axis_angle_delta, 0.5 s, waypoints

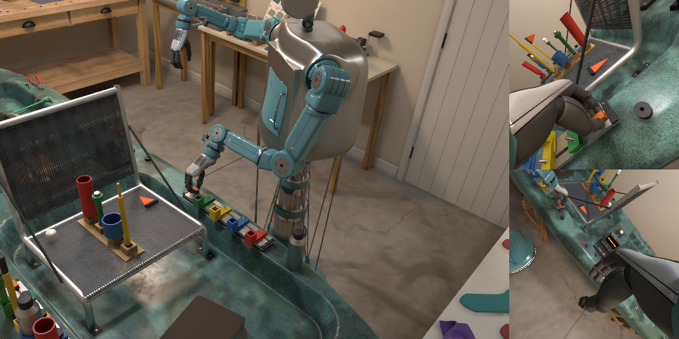R 362 -459 308, -23 -20 -95, 73 61 -31, 44, tips 15 17 125, 23 76 125, 7 76 126. L 408 42 19, 2 -2 -100, -86 -50 -1, 8, tips 15 -35 124, 24 -58 125, 8 -58 124. Base. Camera 662 1452 1066, -27 -79 -55, -96 28 6

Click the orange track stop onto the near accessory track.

right position: 0.0 0.0 0.0; gripper: 4.4; thumb: 0.0 0.0 0.0; index: 0.0 0.0 0.0; middle: 0.0 0.0 0.0
left position: 0.0 0.0 -1.6; rotation: -0.32 0.78 -0.54 0.1; gripper: 0.0; thumb: 0.6 -4.2 -2.4; index: -0.4 2.1 -1.0; middle: -0.4 1.9 -1.0
base: 0.0 0.0 0.0
